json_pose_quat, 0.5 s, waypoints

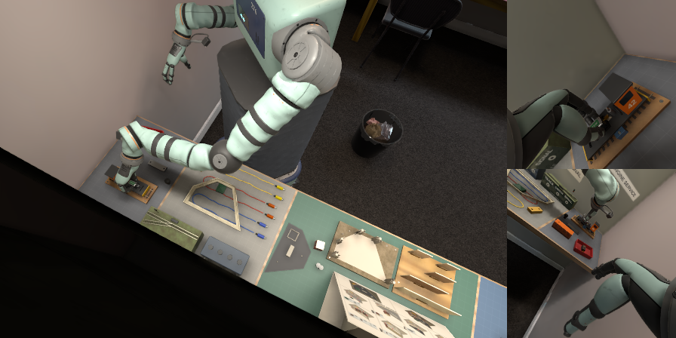R 282 -183 123, 0 0 -100, 90 43 0, 81, tips 13 -10 103, 18 89 104, 3 90 105. L 567 137 48, 0 0 -100, -79 -62 0, 11, tips 13 -25 104, 18 -48 106, 4 -49 105. Base. Camera 370 576 932, -21 -34 -92, -91 41 6
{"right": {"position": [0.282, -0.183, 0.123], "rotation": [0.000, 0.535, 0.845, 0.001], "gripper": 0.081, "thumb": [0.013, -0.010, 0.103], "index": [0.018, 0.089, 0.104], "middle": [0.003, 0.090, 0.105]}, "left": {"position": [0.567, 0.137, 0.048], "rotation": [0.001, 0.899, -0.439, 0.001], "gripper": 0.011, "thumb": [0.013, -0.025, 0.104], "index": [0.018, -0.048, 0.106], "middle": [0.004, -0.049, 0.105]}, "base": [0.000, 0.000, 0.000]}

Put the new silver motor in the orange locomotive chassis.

{"right": {"position": [0.283, -0.182, 0.122], "rotation": [0.000, 0.535, 0.845, 0.000]}, "left": {"position": [0.568, 0.139, 0.047], "rotation": [0.002, 0.899, -0.438, -0.001], "gripper": 0.017, "thumb": [0.013, -0.022, 0.105], "index": [0.018, -0.051, 0.106], "middle": [0.003, -0.052, 0.105]}}
